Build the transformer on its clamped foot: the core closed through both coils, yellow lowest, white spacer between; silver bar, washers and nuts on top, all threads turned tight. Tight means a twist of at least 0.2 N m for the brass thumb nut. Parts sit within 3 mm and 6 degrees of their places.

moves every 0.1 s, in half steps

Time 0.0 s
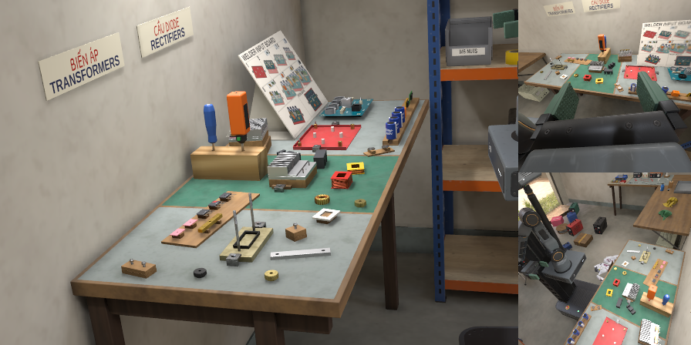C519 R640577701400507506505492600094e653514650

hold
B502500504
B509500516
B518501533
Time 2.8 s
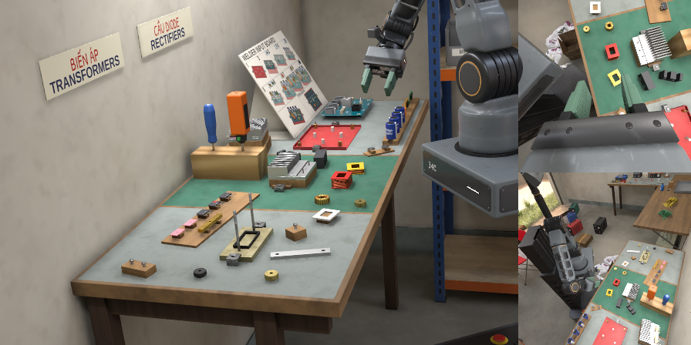C519 R559610696462570439410487541045e605520666

R437572541546452486500
R431568542545450490500
R427566540546450494500
R423562539546450496500
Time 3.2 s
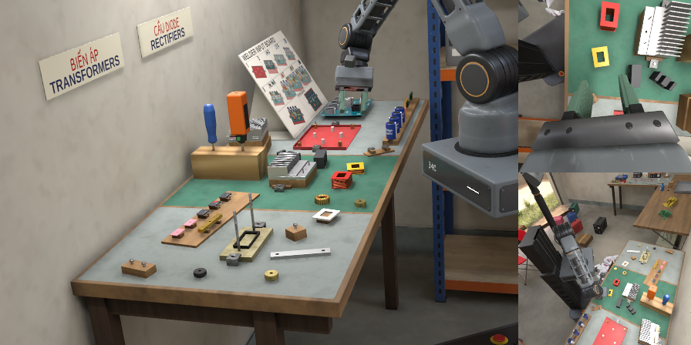C519 R545625705487589457401487502044e592526673

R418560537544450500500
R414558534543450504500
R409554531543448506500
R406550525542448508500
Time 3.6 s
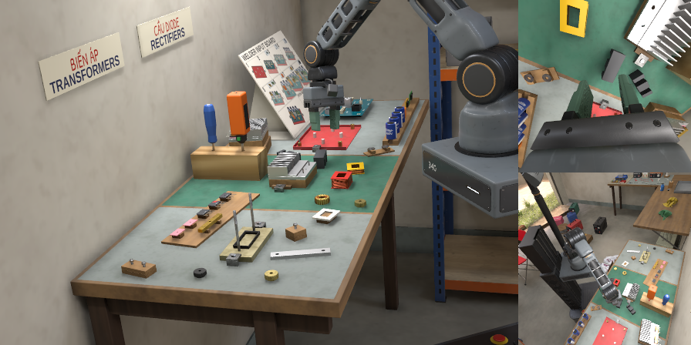C519 R526637712497599483408490462044e578534675

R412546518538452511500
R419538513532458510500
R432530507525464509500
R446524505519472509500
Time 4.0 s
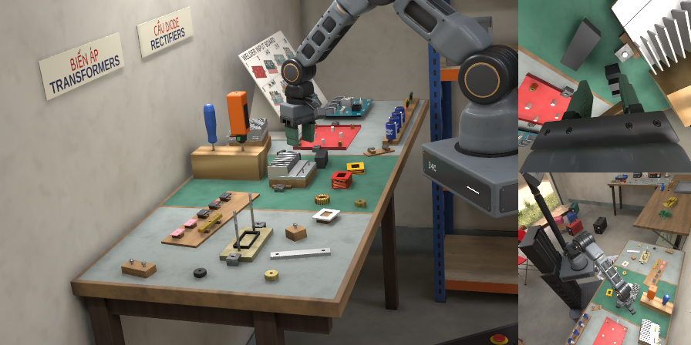C519 R510644714493600503424496435044e568541674

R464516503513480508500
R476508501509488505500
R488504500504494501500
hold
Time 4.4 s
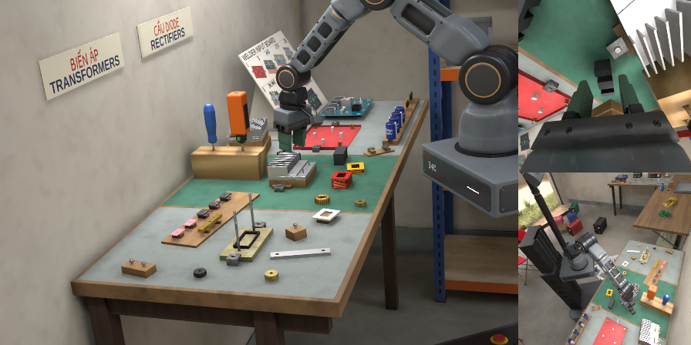C519 R506646714490599507429498429044e565544673

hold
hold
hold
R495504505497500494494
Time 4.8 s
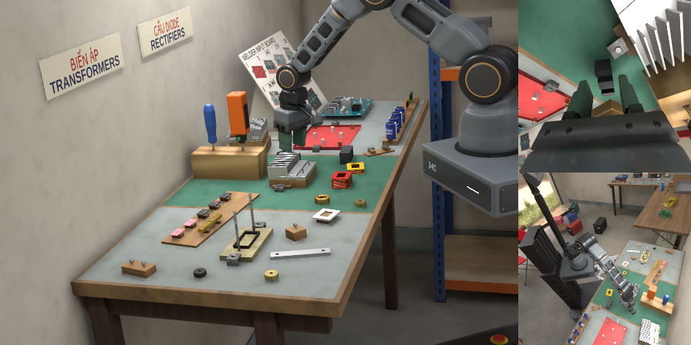C519 R506646714490599507429498430044e565544673

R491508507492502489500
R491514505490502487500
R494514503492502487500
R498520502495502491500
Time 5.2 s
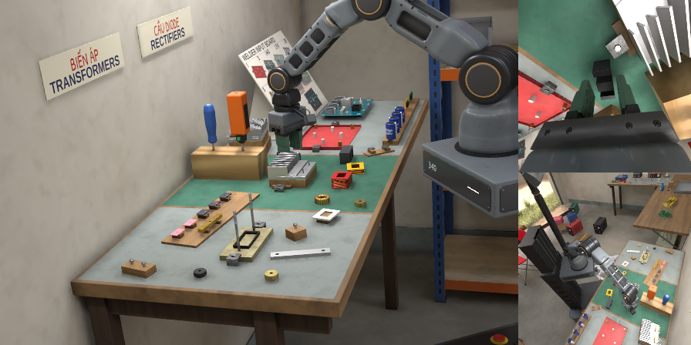C519 R504649716499600501428500430038e562549676

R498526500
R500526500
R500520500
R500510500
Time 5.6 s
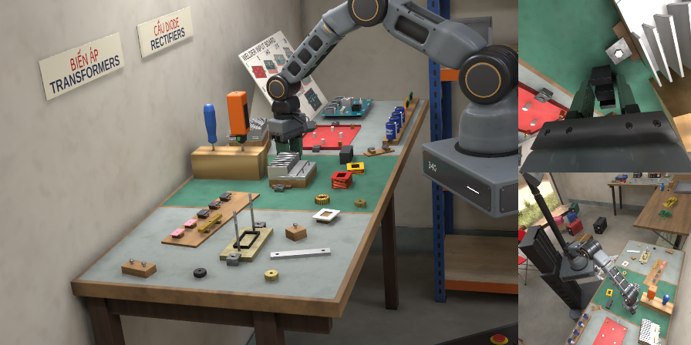C519 R504654716500600500428500431038e560553677

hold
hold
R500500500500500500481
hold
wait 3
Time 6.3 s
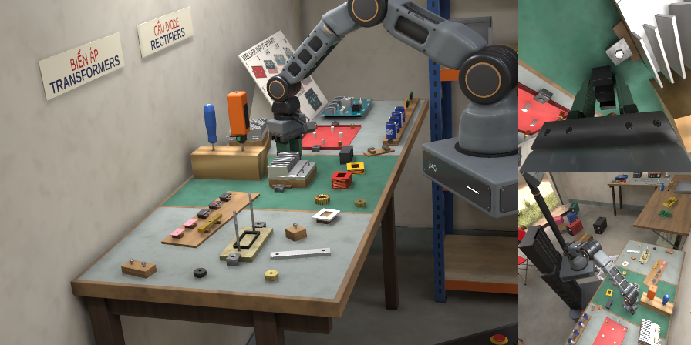C519 R504654716500600501428500431030e560553677

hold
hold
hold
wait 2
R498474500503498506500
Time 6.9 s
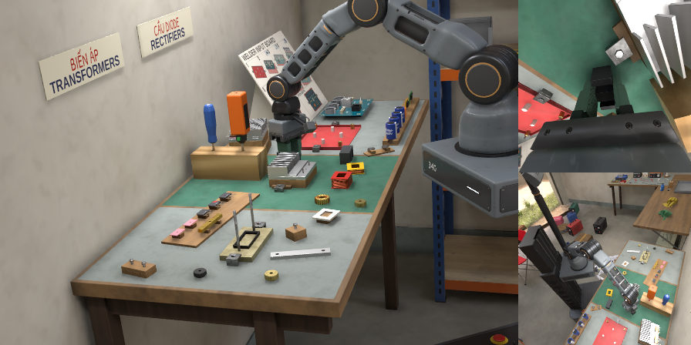C519 R504654716500600501428500431027e560553677

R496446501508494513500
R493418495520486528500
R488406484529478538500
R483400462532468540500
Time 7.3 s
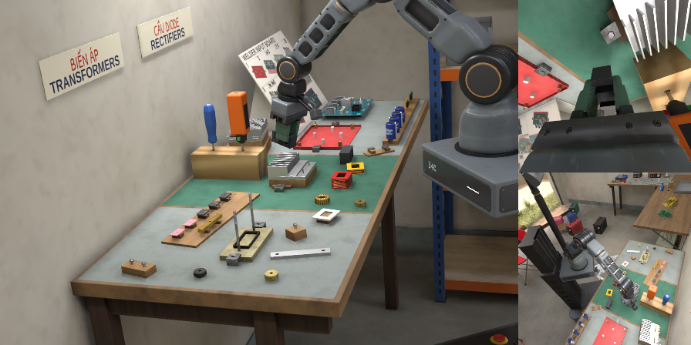C519 R502637713477596515437497422027e568539671

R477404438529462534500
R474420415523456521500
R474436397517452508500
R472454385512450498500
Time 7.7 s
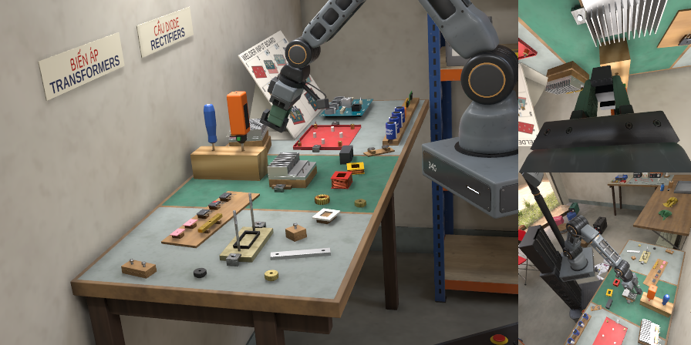C519 R497621695459589519466505406027e578527658

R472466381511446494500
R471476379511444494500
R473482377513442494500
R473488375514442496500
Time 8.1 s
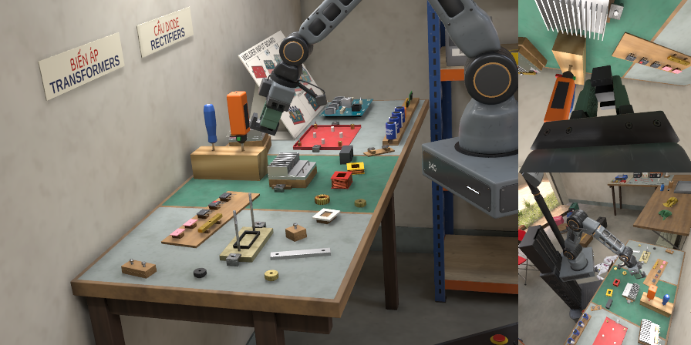C519 R490616669457590511506515401027e580524649

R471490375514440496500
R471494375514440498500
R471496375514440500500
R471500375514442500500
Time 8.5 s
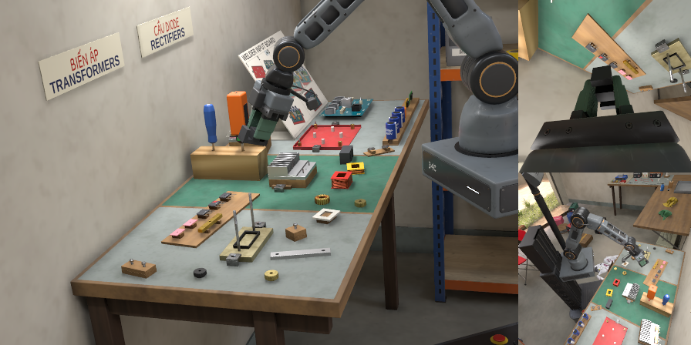C519 R484615643455589501547525415027e578524641

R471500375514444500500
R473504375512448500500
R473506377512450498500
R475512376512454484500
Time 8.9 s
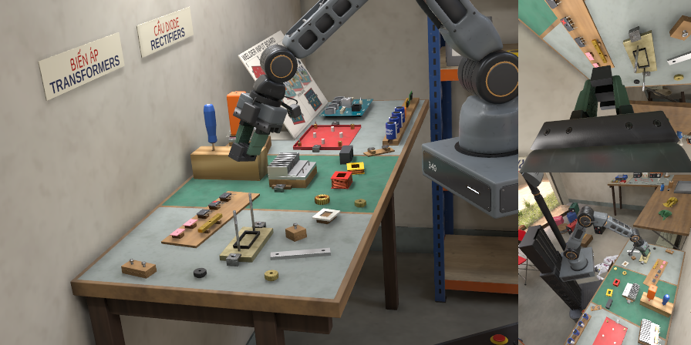C519 R479615620456590494572531437027e573528633

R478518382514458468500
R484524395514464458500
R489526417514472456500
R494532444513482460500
